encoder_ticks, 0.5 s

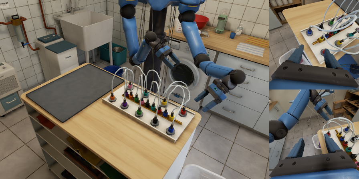R joints -35 24 126 22 -92 167, 478 166 247, 42 76 -50, 88 -48 1, 69. L joints 24 54 57 47 -105 105, 713 325 156, 28 -65 -71, -91 -40 0, 70. Torso joints 626. Base. Camera 1554 90 820, -79 -12 -60, -18 98 5
1650,2318,3483,2302,997,3946,69,2321,2658,2701,2581,855,3245,70,626,0,0,2048

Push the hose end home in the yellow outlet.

1647,2318,3505,2301,976,3957,70,2319,2714,2694,2544,822,3287,70,626,0,0,2048
